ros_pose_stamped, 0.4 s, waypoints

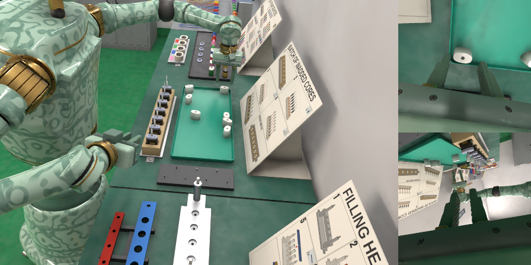R 360 -242 166, 26 91 -33, -96 28 1, 18. L 603 297 70, 0 -1 -100, -100 9 0, 46. Base. Camera 540 -873 678, -2 80 -60, 100 6 5
right_pose: {position: {x: 0.3595, y: -0.2424, z: 0.1665}, orientation: {x: -0.488, y: 0.652, z: 0.351, w: 0.462}}
right_gripper: {position: 0.0180}
left_pose: {position: {x: 0.6034, y: 0.2966, z: 0.0698}, orientation: {x: 0.676, y: -0.737, z: 0.001, w: 0.004}}
left_gripper: {position: 0.0464}
base: {forward: 0.0000, left: 0.0000, turn_left: 0.000}

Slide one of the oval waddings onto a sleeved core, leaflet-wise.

right_pose: {position: {x: 0.3593, y: -0.2425, z: 0.1665}, orientation: {x: -0.489, y: 0.652, z: 0.351, w: 0.462}}
left_pose: {position: {x: 0.6045, y: 0.2968, z: 0.0631}, orientation: {x: 0.676, y: -0.737, z: 0.002, w: 0.002}}
